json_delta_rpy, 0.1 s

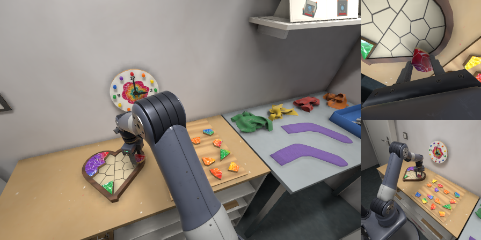R 562 157 78, -1 -1 -100, 85 -53 -1, 48. Base. Camera 23 125 709, 73 -26 -63, -34 -94 0

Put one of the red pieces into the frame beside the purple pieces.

{"arm": {"position": {"x": 11.3, "y": 21.8, "z": -0.4}, "rotation": {"roll": -0.3, "pitch": 0.1, "yaw": -9.4}, "grip": 0.35}}
